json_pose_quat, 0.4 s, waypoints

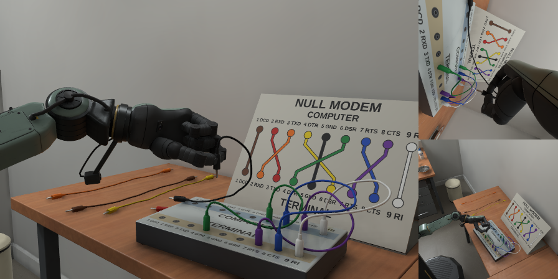R 200 -533 178, -61 -75 -26, 77 -64 4, 0, tips 22 45 128, 24 68 131, 8 54 76, -14 52 67. Base. Camera -465 -399 326, 97 -17 -17, -17 -99 0
{"arm": {"position": [0.200, -0.533, 0.178], "rotation": [0.271, 0.726, 0.326, -0.542], "gripper": 0.000, "thumb": [0.022, 0.045, 0.128], "index": [0.024, 0.068, 0.131], "middle": [0.008, 0.054, 0.076], "ring": [-0.014, 0.052, 0.067]}, "base": [0.000, 0.000, 0.000]}

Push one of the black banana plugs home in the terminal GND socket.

{"arm": {"position": [0.193, -0.540, 0.095], "rotation": [0.271, 0.725, 0.327, -0.542], "thumb": [0.025, 0.061, 0.120], "index": [0.028, 0.052, 0.121], "middle": [0.008, 0.054, 0.075]}}
